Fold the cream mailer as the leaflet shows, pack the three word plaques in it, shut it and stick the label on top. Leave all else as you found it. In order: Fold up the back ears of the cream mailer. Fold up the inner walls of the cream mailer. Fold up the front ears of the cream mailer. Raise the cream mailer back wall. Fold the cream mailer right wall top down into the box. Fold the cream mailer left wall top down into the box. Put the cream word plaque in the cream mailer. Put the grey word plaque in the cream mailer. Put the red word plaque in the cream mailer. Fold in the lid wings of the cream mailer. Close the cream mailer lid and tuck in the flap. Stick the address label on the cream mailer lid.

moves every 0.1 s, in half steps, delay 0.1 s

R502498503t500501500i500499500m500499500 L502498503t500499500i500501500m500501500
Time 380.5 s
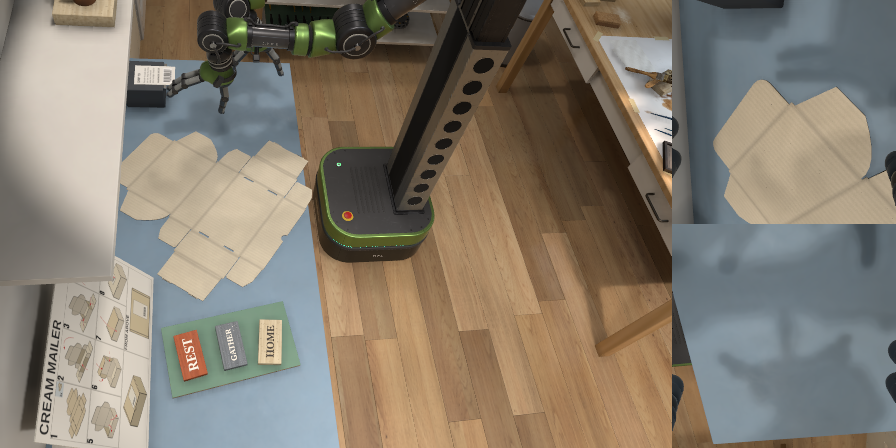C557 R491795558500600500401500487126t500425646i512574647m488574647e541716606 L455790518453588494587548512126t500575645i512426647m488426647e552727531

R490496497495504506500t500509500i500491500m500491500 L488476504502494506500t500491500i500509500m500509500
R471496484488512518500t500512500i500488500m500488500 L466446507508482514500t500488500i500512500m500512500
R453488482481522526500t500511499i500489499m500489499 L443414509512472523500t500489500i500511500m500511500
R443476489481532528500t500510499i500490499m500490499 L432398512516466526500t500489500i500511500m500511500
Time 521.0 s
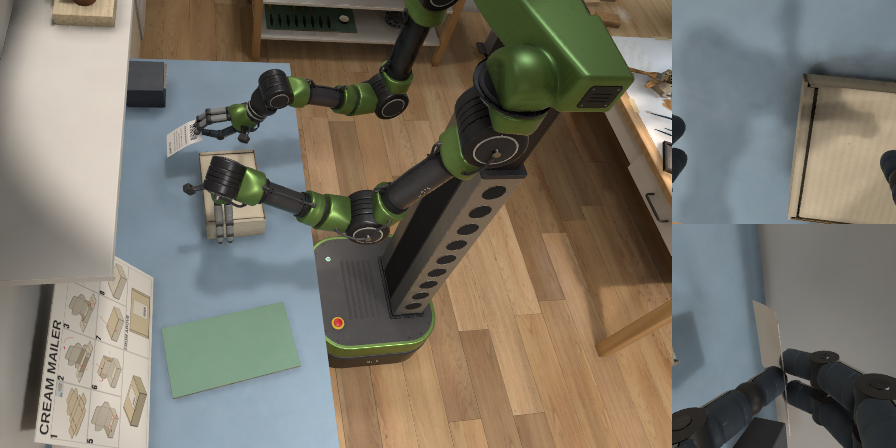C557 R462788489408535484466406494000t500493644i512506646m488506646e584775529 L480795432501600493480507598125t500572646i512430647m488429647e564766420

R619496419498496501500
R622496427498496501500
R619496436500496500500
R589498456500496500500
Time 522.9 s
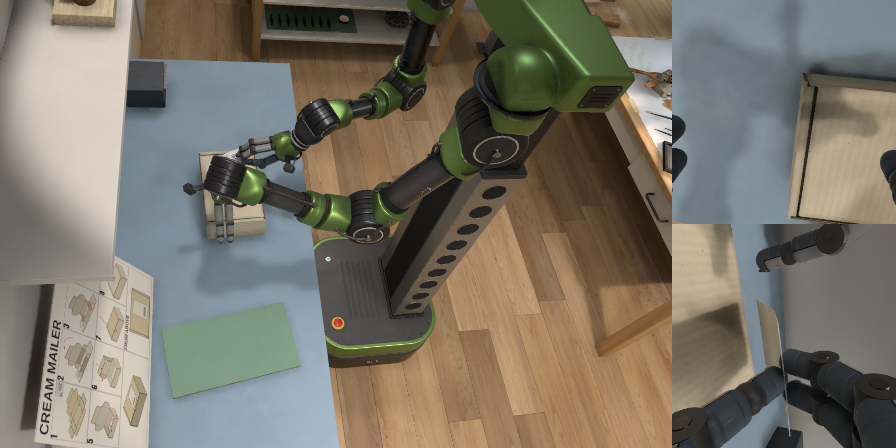C557 R489791472408534481467406493000t500493644i512506646m488506646e596775538 L480795433501600493480507598125t500572646i512430647m488429647e564766420

R515554504504500478500t500502499i500498499m500498499 L481522600
R518546504504500475500t500499500i500501500m500501500 L478532610
R516536506504500478500t500498500i500502500m500502500 L485530582
R514522502504500482500t500497500i500503500m500504500 L492518547
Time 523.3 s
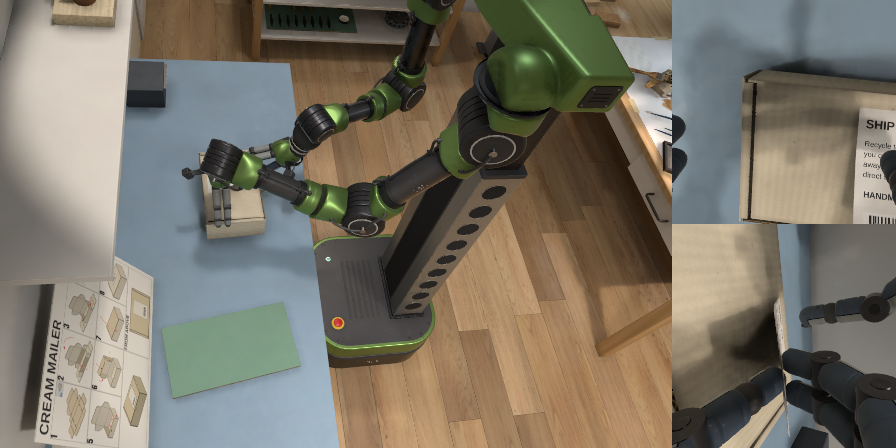C557 R491799472412545482456411491000t500492644i512507646m488507647e596775537 L477799447502600493480507598125t500572646i512430647m488429647e562765425

R510514500504500485500t500495500i500504500m500505500
R509510499t500492500i500507500m500507500 L501504504
R506508501501500492500t500491501 L503518500
Rt500492501 L503536500
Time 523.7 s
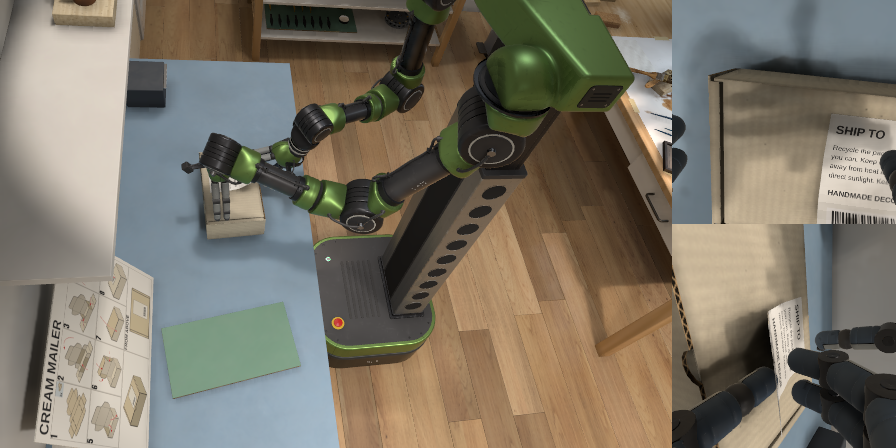C557 R493802472416552483449414490010t500486644i512512646m488513646e595775536 L476800451501600493480507598125t500572646i512430647m488429647e562765427

L503544500
Rt500497501m500501500 L503542500
hold
R503498500 L503514500
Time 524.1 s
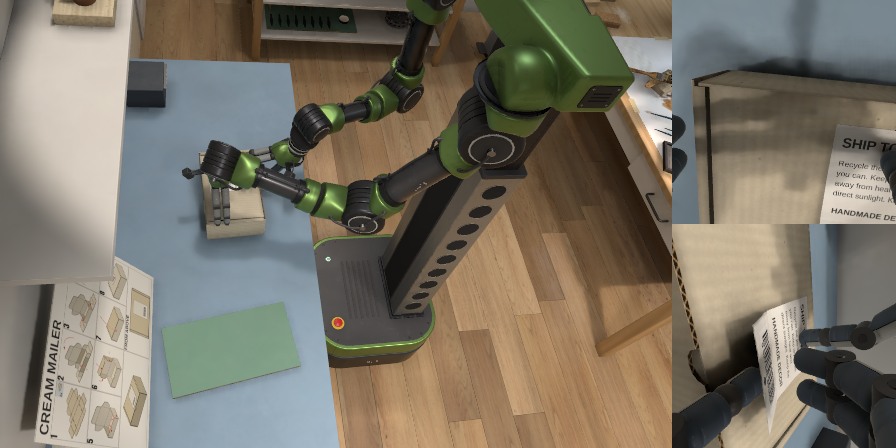C557 R493803472417553483448415490019t500479646i512515646m488515646e594775535 L476806451501600494480507598126t500572645i512430647m488429647e563766427

Rt500501500
Rt500502500 L503508500t500499500
Rt500503500 L503494500
L508478501
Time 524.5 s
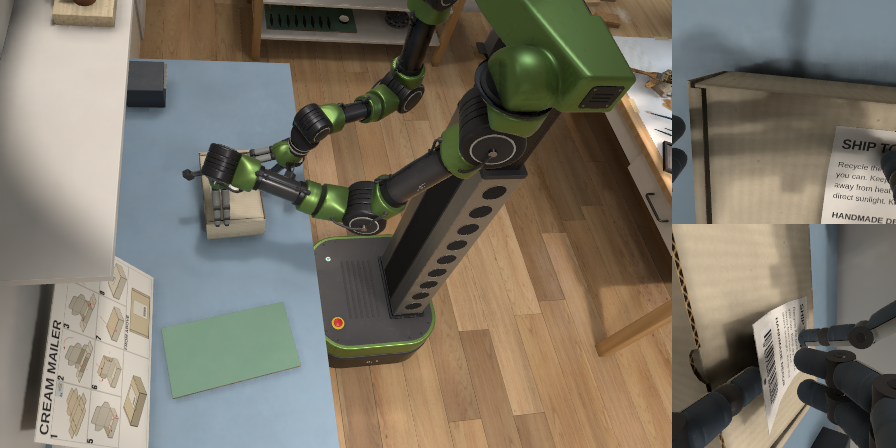C557 R493803472417553483448415489018t500480646i512515646m488515646e594775535 L476807451501600495480505598125t500572645i512430647m488429647e563766426

Rt500502499 L537464508
L564460513
L564486513
Rt500501500 L543516508
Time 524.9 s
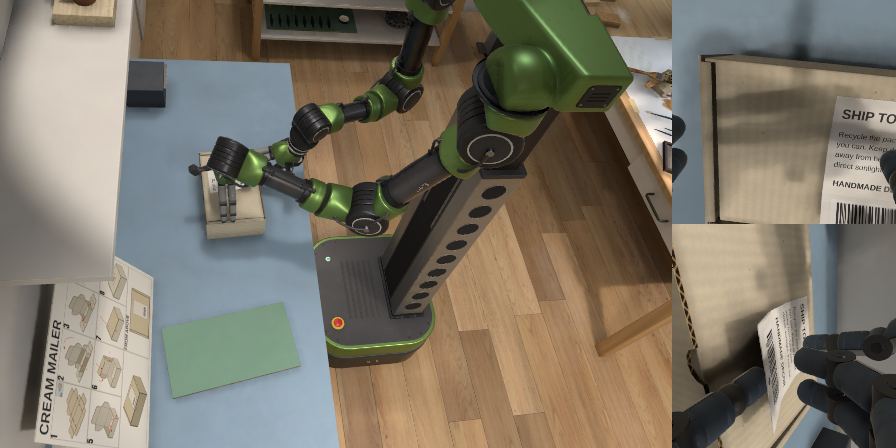C557 R493803472417553483448415490015t500482645i512515646m488515646e594775535 L481802452501600494480506598125t500572645i512430647m488429647e566767426

L520538503
L506542501
L500530500
Rt500501500 L502518499
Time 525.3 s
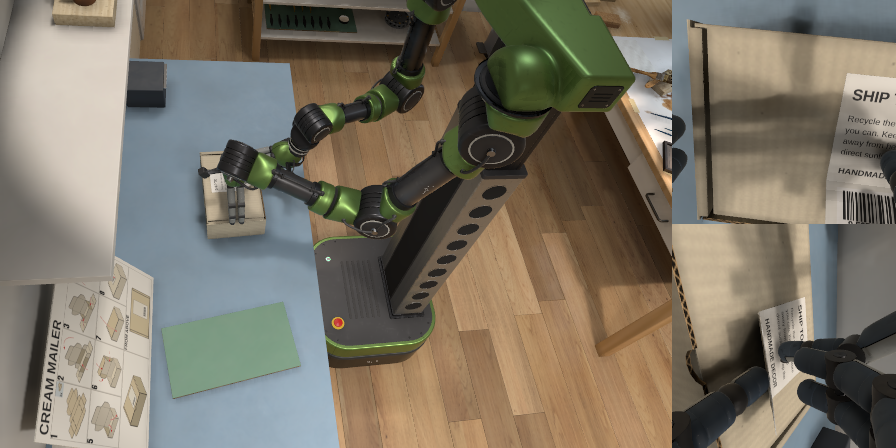C557 R493803472417553483448415490016t500482646i512515646m488515646e594775535 L485807453501600494480506598125t500572645i512430647m488429647e571769426

R506498501502500499500
R511498502502500496500
R514498502501500494500 Lt500499501
R515498504501500494500
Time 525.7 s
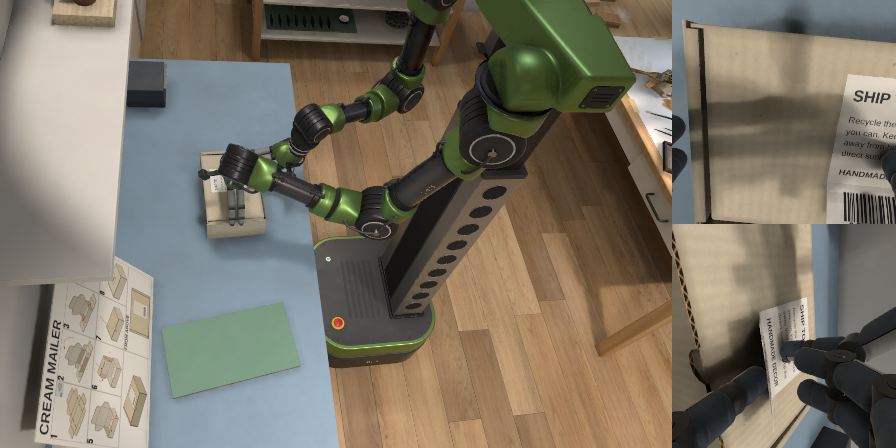C557 R494803472417554483447416489017t500481646i512515646m488515646e594775535 L485807453500600496480504598126t500572645i512430647m488429647e571769426

R518496504501500494500t500503498
R521496505501500494500t500504498
R521494505501500494500
R521494505501500492500t500505498 Lt500497502
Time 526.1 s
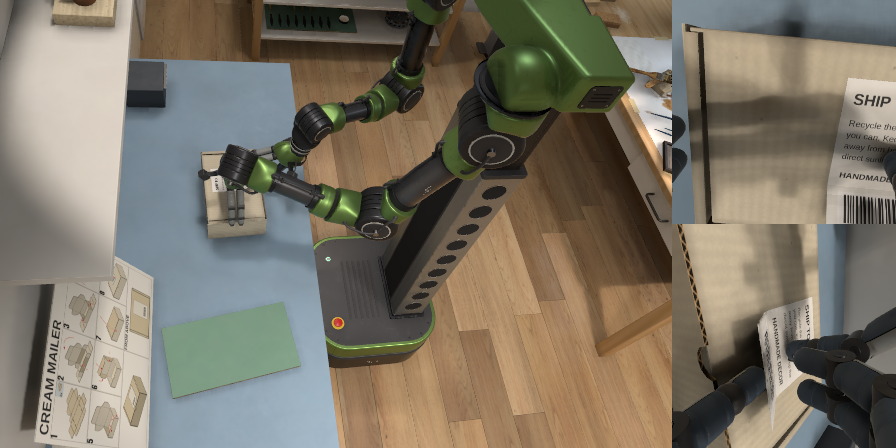C557 R495803473419556483445417489017t500481646i512515646m488515646e594775536 L485807453501600497481503598126t500574645i512430647m488429647e572769426

R517494503 Lt500495502
hold
Rt500505497 Lt500493503
hold
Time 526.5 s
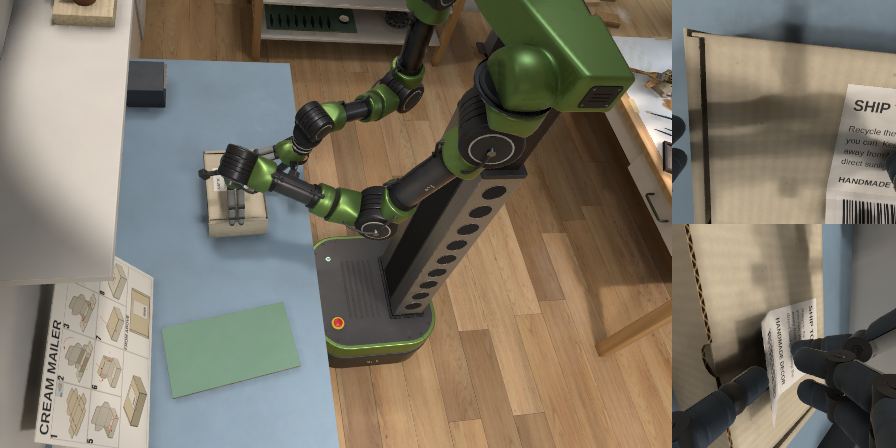C557 R497803473421559484443419488016t500482646i512515646m488515646e594775536 L485807453501600497481503598126t500575644i512430647m488429647e572769426

R508496501 Lt500492503
hold
Rt500504498 Lt500491503
R506498501t500500501 L500512497
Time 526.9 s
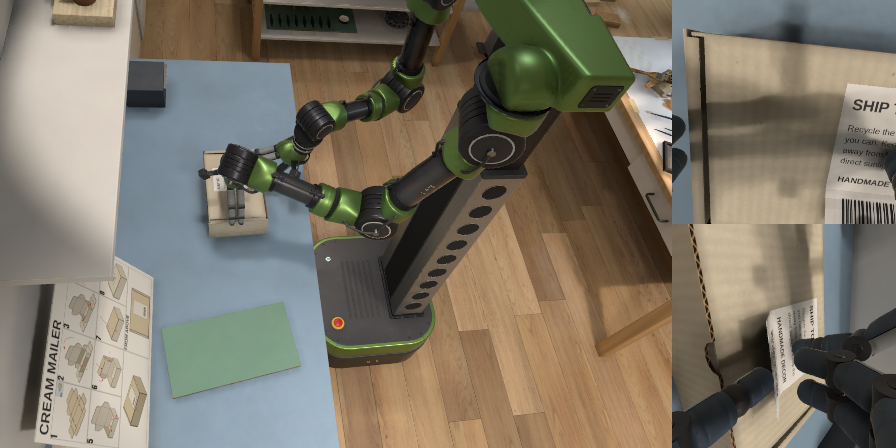C557 R498802473421559484442419488013t500485644i512515646m488515646e594775536 L485807453500600497481503598126t500574645i512430647m488429647e571769426

R503500500t500498501 L500514497t500491503
R506500501t500498501
R506498501t500498501 Lt500491503
R508498501t500499501
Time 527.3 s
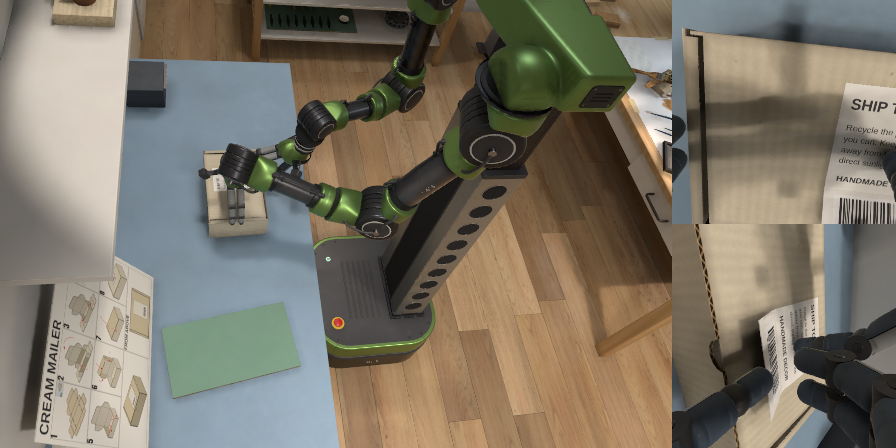C557 R498802473421559484442419488014t500484645i512515646m488515646e595775536 L485807453500600497481503598126t500573645i512430647m488429647e571769426

Lt500490503
R508498501
Lt500490503
R507498500 L501514494t500490503
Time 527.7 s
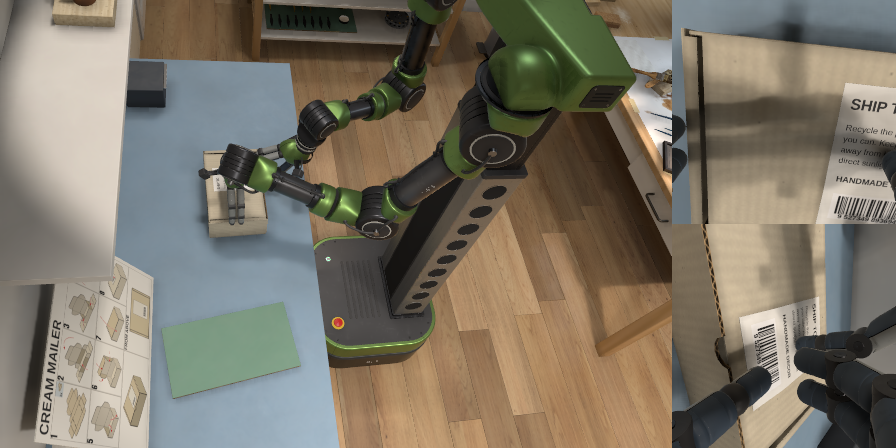C557 R499802474421559484442419488015t500483646i512515646m488515646e595775537 L485807454500600497481503598126t500573645i512430647m488429647e571769426

R507498500 Lt500489503
R507498500
R506498501
hold
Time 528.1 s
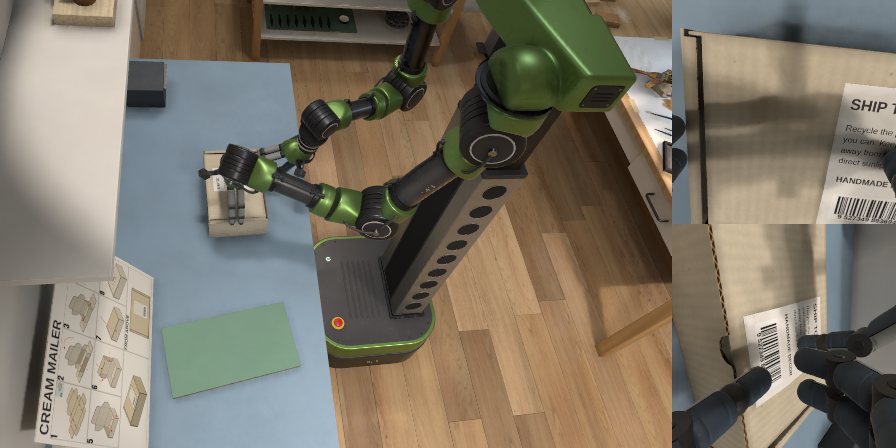C557 R501802474421559484442419488015t500483646i512515646m488515646e596775537 L485807454500600497481503598126t500573645i512430647m488429647e571769426

R503500500 Lt500488504
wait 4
Lt500487505
hold
hold
hold
R524492527499492506500 L502494496490500497500t500486504
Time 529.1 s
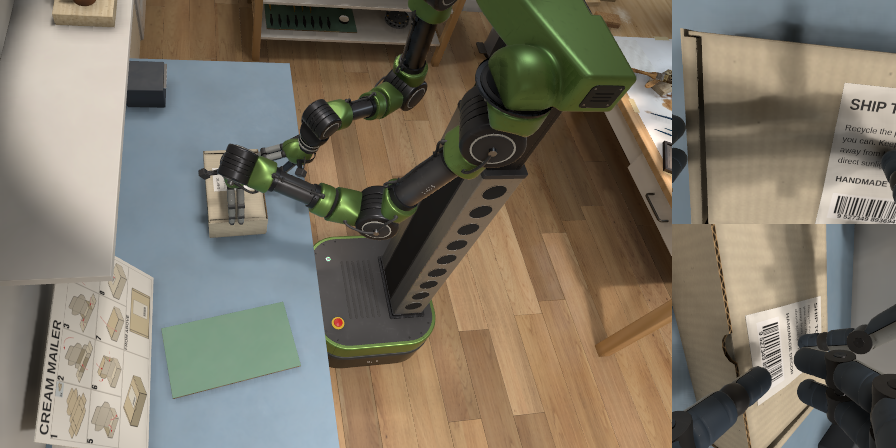C557 R501802474421559484442419488015t500483646i512515646m488515646e596775538 L485807454500600497481503598126t500573645i512430647m488429647e571769426

R548482557497486510500t500496500i500505500m500504500 L506476498490502497500
R562474583497482512500t500488500i500513500m500513500 L524472502
R558468594496484515500m500512500 L547478508t500492502
R528466601497494517500t500492500 L565486512t500505499
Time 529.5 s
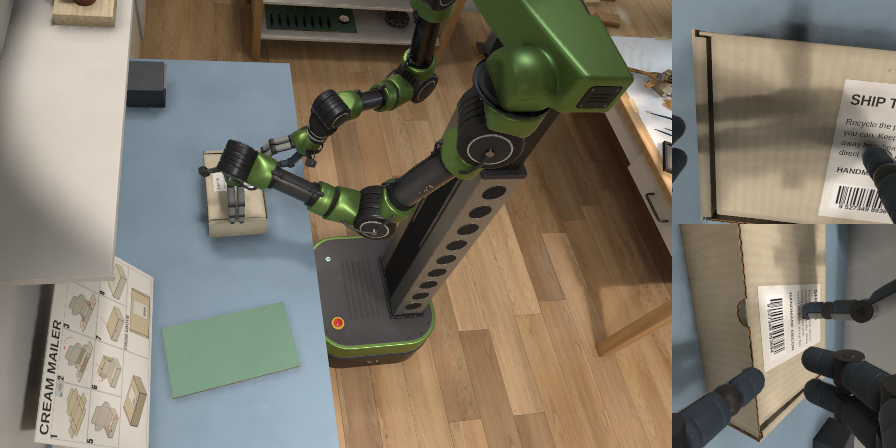C557 R507799482420555478447417485029t500476646i512522646m488523647e605773545 L486805453501600495482506598114t500560649i512430647m488429647e571769426

R495466602497506520500 L571496513t500510497
R466466603497516520500 L551514510t500510497
R452468604497520520500 L527530503t500507498
R446468606495520521500 L510530500
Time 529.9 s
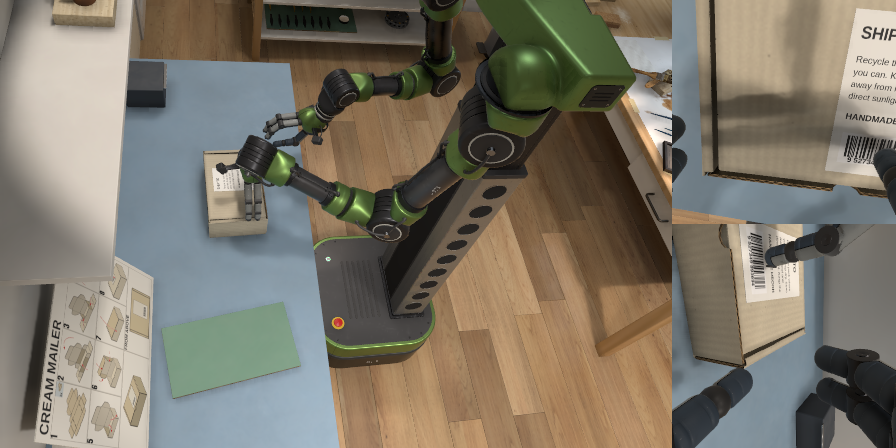C557 R507794498414547478455412488040t500471646i512528646m488528647e620768549 L496805455501600493482507598123t500569647i512430647m488429647e579772426

R449470603496520518500
R464478577498514514500 L503508500
R483486544 Lt500500499
hold
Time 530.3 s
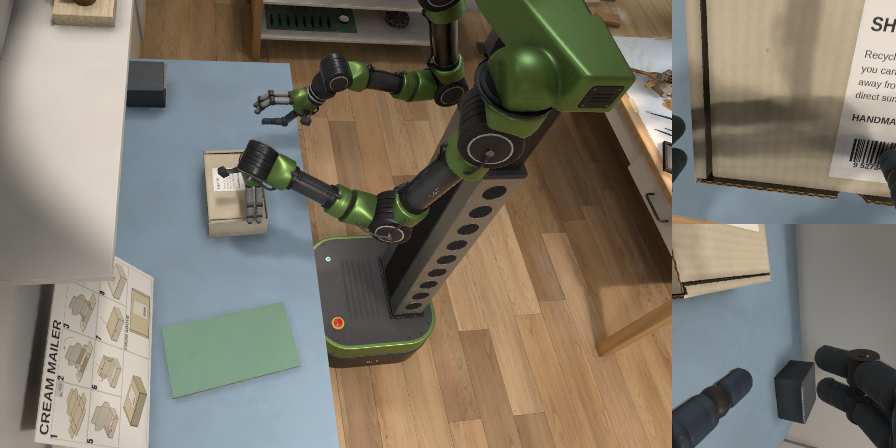C557 R499789513409539485462408494040t500471646i512528646m488528647e626767539 L496807455501600494482506598125t500572646i512430647m488429647e581772426

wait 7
Lt500500501
hold
hold
hold
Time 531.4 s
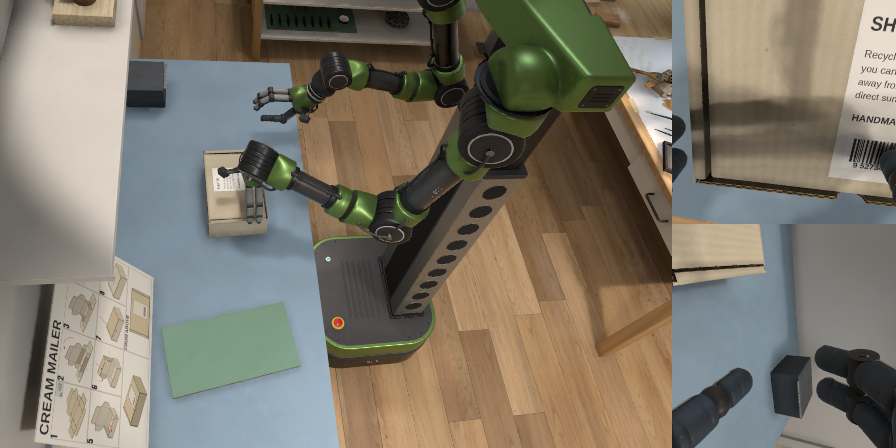C557 R499789514408538486463407494040t500471646i512528646m488528647e626767538 L496807455501600495482506598125t500571646i512430647m488429647e581772426

L503486500
L504466495
R503498500 L507440475498500501500
L511424447499500506500
L520432414499500516500
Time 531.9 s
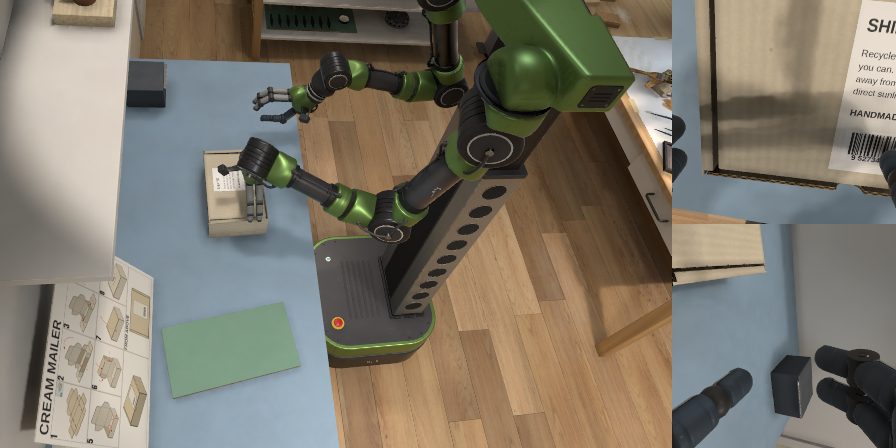C557 R498789514408538486463407494040t500471646i512528646m488528647e626767538 L496803454501600494482506598125t500572646i512430647m488429647e580772426

L526450392499502526500
L528466379499502536500
L530474375499502540500
L529478373499502540500
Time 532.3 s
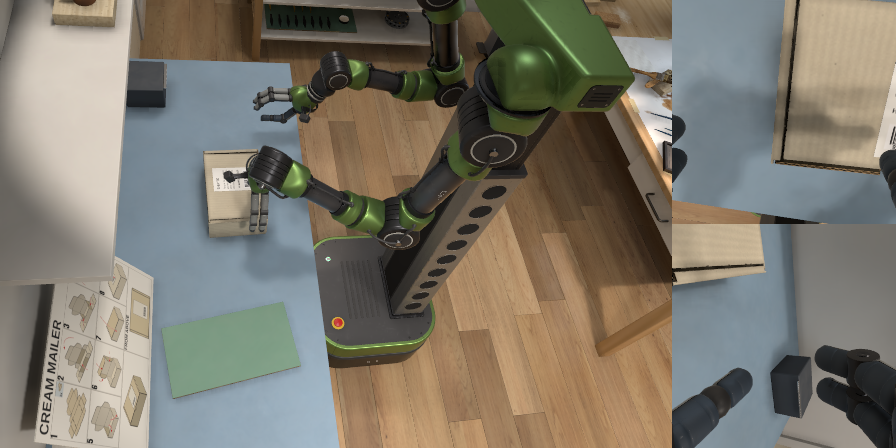C557 R499789514408538486463407494040t500471646i512528646m488528647e626767538 L499794440490599494482504598125t500572646i512430647m488429647e587773422

L528480381498500538500
L520484414498500528500
L512490452
hold
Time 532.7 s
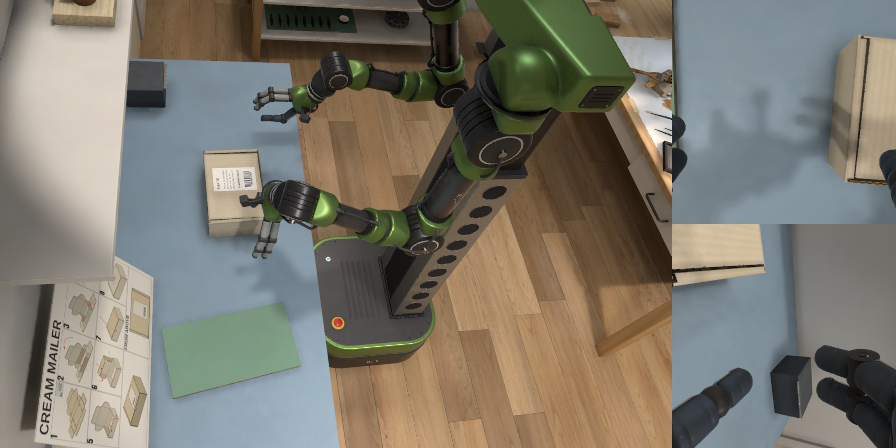C557 R499789514408538486463407494040t500471646i512528646m488528647e626767538 L502791421469595494482500598125t500572646i512430647m488429647e599775420

hold
hold
hold
hold
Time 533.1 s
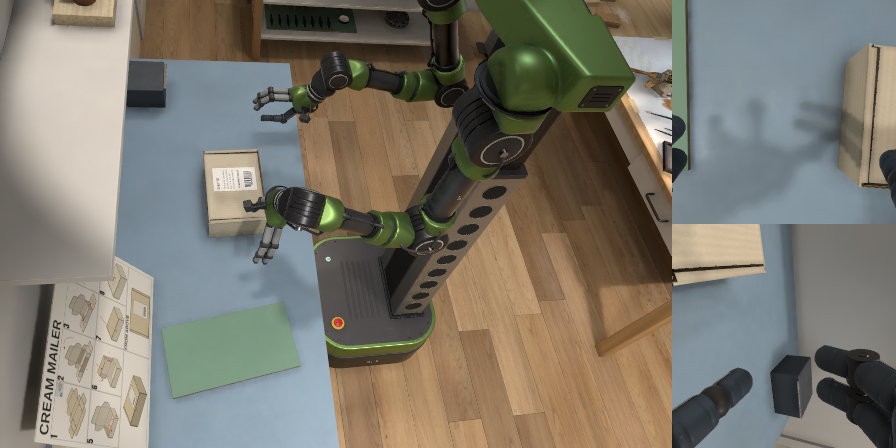C557 R499789514408538486463407494040t500471646i512528646m488528647e626767538 L503790418466594494482500598125t500572646i512430647m488429647e601775420

hold
hold
hold
hold
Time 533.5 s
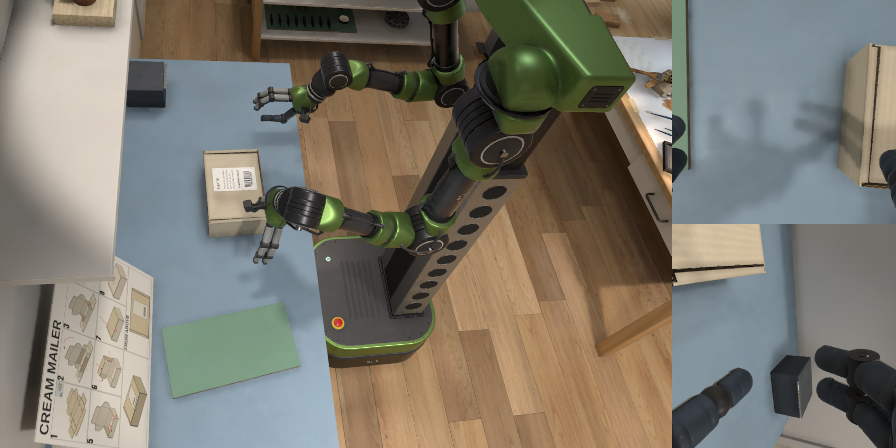C557 R499789514408538486463407494040t500471646i512528646m488528647e626767538 L503791418467594494482500598125t500572646i512430647m488429647e601775420

hold
hold
hold
hold
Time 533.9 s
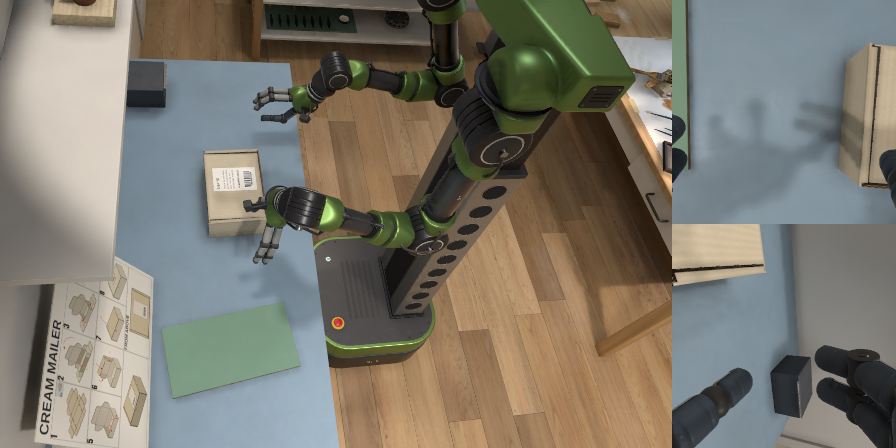C557 R499789514408538486463407494040t500471646i512528646m488528647e626767538 L503791419467594494482500598125t500572646i512430647m488429647e601775420

done
